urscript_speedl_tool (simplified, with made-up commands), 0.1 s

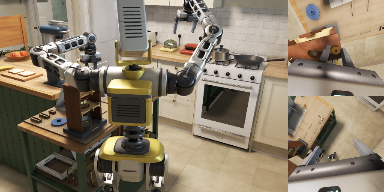R 235 239 1565, -10 94 33, 96 0 29, 104. L -299 475 1467, -1 100 0, 85 0 53, 36. Base. Camera 804, 0 38 92, 100 -1 0

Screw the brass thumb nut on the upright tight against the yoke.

right: speedl(in_tool([0.000, 0.000, 0.000, 0.00, 0.00, 0.00]), a=5)
right: rq_move(13)
left: speedl(in_tool([0.000, 0.000, 0.000, 0.01, 0.00, -2.13]), a=5)
left: rq_move(171)
set_base([0.000, 0.000, 0.00])
